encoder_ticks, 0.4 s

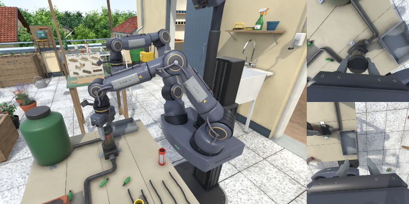R joints -9 4 3 92 -20 88 13, 391 -244 1076, -1 0 -100, 0 -100 0, 54. L joints -51 54 -41 68 14 74 152, 520 -25 942, 0 0 -100, -72 -69 0, 51. Torso joints 443. Base. Camera 563 584 1386, -38 -81 -45, -90 43 -1
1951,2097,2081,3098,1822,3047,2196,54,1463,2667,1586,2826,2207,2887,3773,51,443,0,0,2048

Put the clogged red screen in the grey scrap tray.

1951,2097,2080,3099,1822,3046,2196,54,1431,2692,1512,2824,2270,2902,3995,39,444,0,0,2048
